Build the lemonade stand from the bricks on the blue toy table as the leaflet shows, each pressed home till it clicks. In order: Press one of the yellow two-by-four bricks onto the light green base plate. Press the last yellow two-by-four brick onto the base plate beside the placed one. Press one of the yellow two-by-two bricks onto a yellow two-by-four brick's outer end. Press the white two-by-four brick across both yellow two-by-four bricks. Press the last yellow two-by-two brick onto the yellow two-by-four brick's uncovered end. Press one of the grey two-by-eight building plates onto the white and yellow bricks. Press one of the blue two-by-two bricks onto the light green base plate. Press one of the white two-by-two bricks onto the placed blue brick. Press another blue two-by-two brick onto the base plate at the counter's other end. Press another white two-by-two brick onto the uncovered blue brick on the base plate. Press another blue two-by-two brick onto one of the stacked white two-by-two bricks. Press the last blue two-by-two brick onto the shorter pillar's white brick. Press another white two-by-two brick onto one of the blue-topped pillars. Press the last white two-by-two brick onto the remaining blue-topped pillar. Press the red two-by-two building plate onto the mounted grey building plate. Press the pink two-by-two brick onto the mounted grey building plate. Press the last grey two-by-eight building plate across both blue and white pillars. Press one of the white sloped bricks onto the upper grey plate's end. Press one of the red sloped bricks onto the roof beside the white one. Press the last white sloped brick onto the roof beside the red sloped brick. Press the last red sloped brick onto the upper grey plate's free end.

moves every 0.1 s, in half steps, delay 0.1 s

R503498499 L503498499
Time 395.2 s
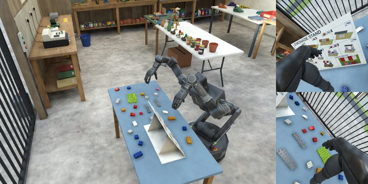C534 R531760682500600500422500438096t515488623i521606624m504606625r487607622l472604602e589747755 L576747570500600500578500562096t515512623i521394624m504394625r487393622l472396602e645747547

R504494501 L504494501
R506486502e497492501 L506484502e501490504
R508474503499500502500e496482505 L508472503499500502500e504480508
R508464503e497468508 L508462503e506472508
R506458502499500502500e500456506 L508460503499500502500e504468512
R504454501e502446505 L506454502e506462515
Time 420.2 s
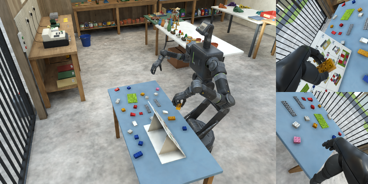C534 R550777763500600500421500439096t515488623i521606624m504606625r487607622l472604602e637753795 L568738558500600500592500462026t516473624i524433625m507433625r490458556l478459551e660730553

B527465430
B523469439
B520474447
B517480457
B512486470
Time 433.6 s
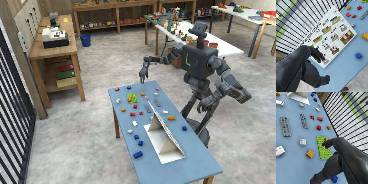C534 R514777715500600500454500411096t515489623i523603625m506605625r490540566l479539560e580754782 L616738536500600500600500505047t515485624i524422625m507423625r490460566l479461559e696729568

R510498402t500515501i501488500m500488500
R513498376t500512500i501489500m500488500e438526439
R515498360t500512500i500489500m500488500e434534419
R516500355t500512500i500490500m500488500e439538399
R516500358t500505500i500496500m501495500e447538388
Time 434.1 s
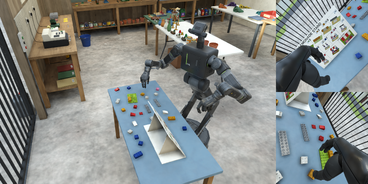C534 R517777687500600501454501411060t515509624i524582626m506585625r490540566l479539560e568758770 L616738536500600500600500505047t515485624i524422625m507423625r490460566l479461559e696729568

R518500359t500503500i500497500m501495500e456536377
R519498361t500500499m500499500
R522500360t500510499i499494499m500495499r500500499l500501499
R533504363t500502500i500499500m500498500r500501500l500501500
R549510368i500501500m500499500
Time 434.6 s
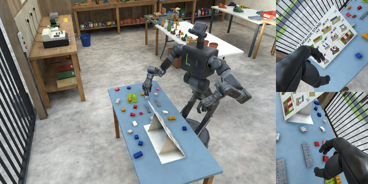C534 R522778651500600501454501411043t515518624i523575625m506578625r490540565l479539559e557766740 L616738535500600500600500505047t515485624i524422625m507423625r490460566l479461559e696729568

R567516380r500500501
R583520392
R598526406497498500500l500499500e522506436
R609530415497494500500e497492455
R610534423500478500500e478482463
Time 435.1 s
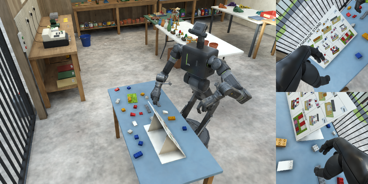C534 R542783622500600500455500411047t515516624i524577625m506578625r490540566l479539560e561769715 L616738535500600500600500505047t515485624i524422625m507423625r490460566l479461559e696729568

R610538426500458500500e487484457
R604550431498444499500
R597566436498442499500
R571574454498450499500
R540574475498464499500
